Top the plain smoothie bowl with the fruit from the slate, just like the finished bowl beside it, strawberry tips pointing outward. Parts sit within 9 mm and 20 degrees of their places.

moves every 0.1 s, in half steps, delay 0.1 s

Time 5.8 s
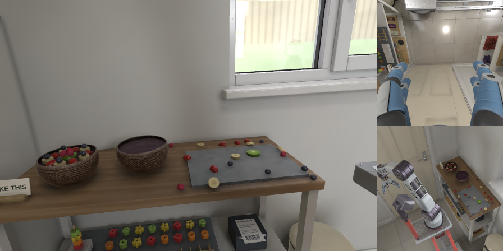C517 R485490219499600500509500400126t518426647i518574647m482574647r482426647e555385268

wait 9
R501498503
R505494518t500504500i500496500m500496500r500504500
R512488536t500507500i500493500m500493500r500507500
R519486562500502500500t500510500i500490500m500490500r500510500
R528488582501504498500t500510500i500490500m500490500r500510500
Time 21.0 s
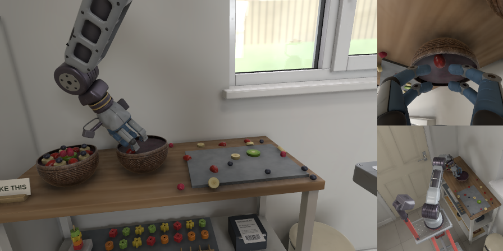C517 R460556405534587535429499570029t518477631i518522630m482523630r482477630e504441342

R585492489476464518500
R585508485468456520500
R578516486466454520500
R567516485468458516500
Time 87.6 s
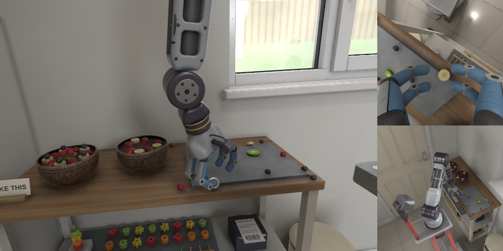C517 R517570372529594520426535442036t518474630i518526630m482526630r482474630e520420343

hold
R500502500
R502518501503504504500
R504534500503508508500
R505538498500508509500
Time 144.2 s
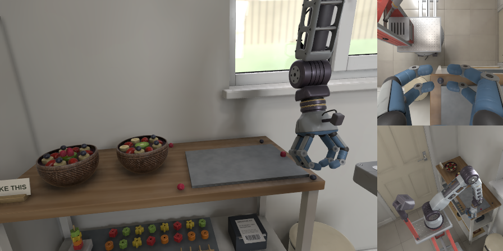C517 R584570376503594466401499489024t518480630i518520631m482520631r482480631e583420373

R500518500
R500534500
R499538502
R499532502
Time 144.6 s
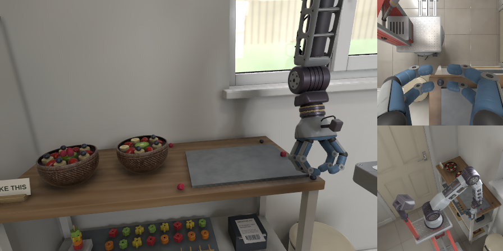C517 R584576376504594466401500489024t518480630i518520631m482520631r482480631e582424376

R500524500
R500514500
R500506500501500498500
hold
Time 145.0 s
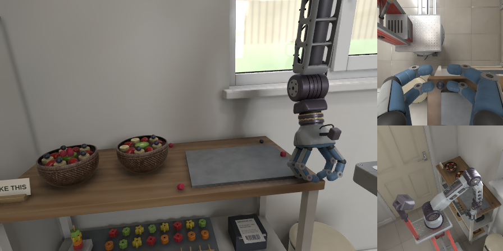C517 R584579376504594466401500488024t518480630i518520631m482520631r482480631e582427379

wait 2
Rt500504500i500497500m500496500r500504500
Rt500505500i500495500m500495500r500505500
Rm500495500r500505500
Rt500503500i500495500m500496500r500504500
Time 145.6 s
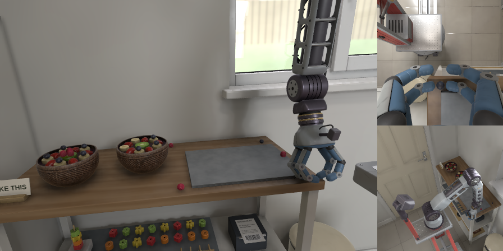C517 R584579376504594466401500489017t518484630i518517631m482517631r482484631e582427378

Rt500498500i500499500m500499499r500501499
Rt500499499i500498498m500497498r500503498
Ri500499499
Rt500502500i500497499m500496499r500504499
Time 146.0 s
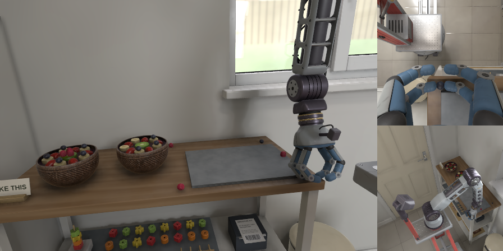C517 R584579376504594466401500489015t518484630i518514630m482515630r482486630e582427378

Rt500502500i500498500m500496499
hold
hold
hold
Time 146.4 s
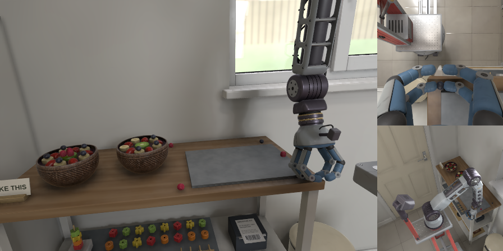C517 R584579376504594466401500489011t518485630i518512629m482514630r482486631e582427378

R500498500
hold
R497490501
R493478501
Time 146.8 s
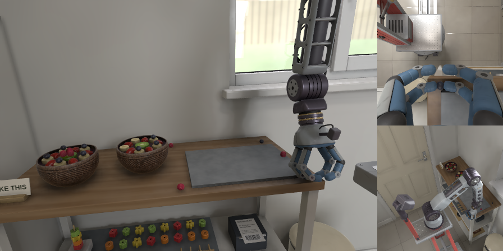C517 R584578376504594466401500489010t518486630i518512629m482514630r482486631e582426378

R476464504
R454450509
R431444514
R414448517500502500500
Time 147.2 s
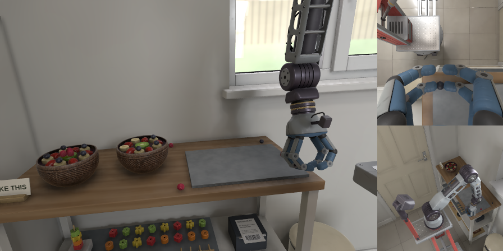C517 R575569378505594466401501489010t518486630i518512629m482514630r482486631e575419372

R406456517
R403460518499502502500
R402466520
R399472521499502502500
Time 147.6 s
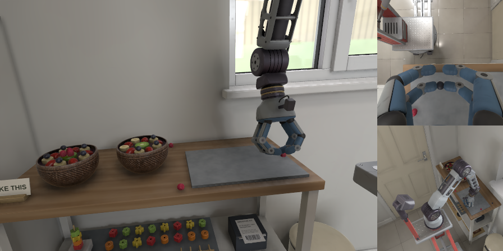C517 R554560382504594466401501490010t518486630i518512629m482514630r482486631e563414366

R398476520500504500500
R398478520
R398482520499504502500
R397484522
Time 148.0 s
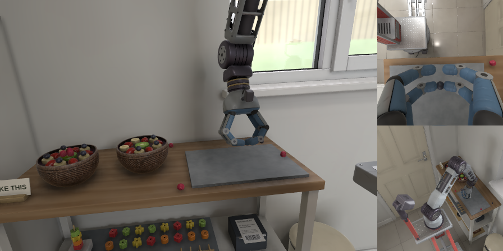C517 R532555386503594466400501492010t518486630i518512629m482514630r482486631e551415362

R397486522
R395488521502502501500
R396490519502504501500
R396490519499504502500
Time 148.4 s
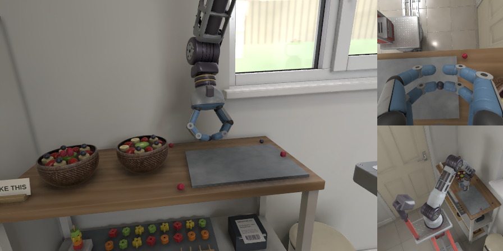C517 R512552390503594466400501494010t518486630i518512629m482514630r482486631e543419361

R397492522499504502500
R397494522
R395494521500502500500
R395496521500502500500
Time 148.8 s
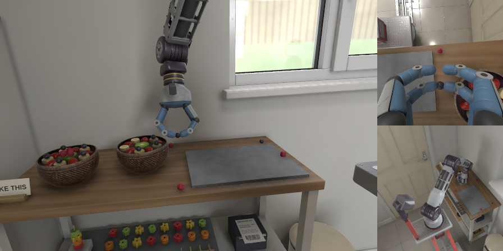C517 R486550395502594465400501496010t518486630i518512629m482514630r482486631e529429360

R395498521
R396498519501502503500
R398500520
R402502520502502501500
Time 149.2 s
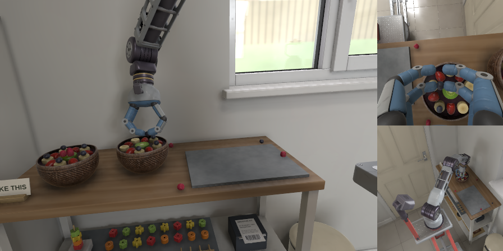C517 R464550400501594466400500497010t518486630i518512629m482514630r482486631e519443361

R416502518500502500500
R437502512
R463502509
R483500503
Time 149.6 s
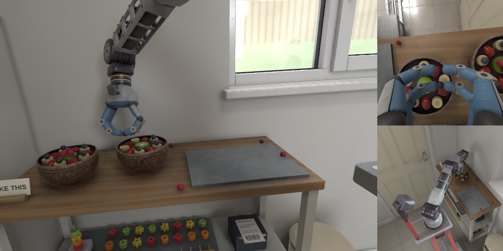C517 R450551402501594466400501498010t518486630i518512629m482514630r482486631e512458361

hold
hold
hold
hold
hold
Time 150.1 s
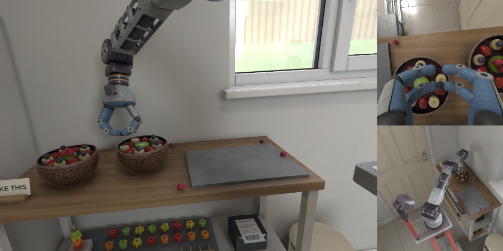C517 R450550402501594466400500498010t518486630i518512629m482514630r482486631e512458361

hold
R497516501
R497532501502502501500
R498538499
R501530498
R500522500
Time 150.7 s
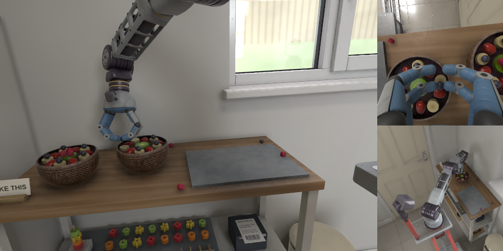C517 R449556402500594466400500499010t518486630i518512629m482514630r482486631e511462362

R500512500
Rt500499500i500502500m500499499r500501499
R500502500t500497501i500505501m500503500r500497500
Rt500495501i500507501m500505500r500495500
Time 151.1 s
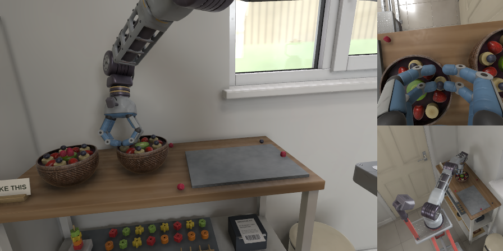C517 R449559402500594466400500499011t518485630i518512629m482514630r482486631e511463362

Rm500505500r500495500
Rr500496500
hold
Rr500499500
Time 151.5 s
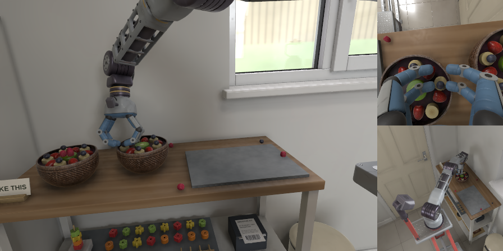C517 R449559402500594466400500499022t518481631i518519630m482519630r482481631e511463362

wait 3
R504484502
R514468504i500501500m500501500
R541466515504504500500
R571478527509508500500
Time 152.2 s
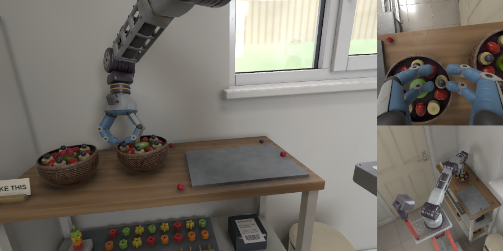C517 R450556403500594466400500499023t518480631i518519630m482519630r482480631e512460362

R594486535513510500500
R602498537516510499500
R602504537519512498500
R600510541521514499500
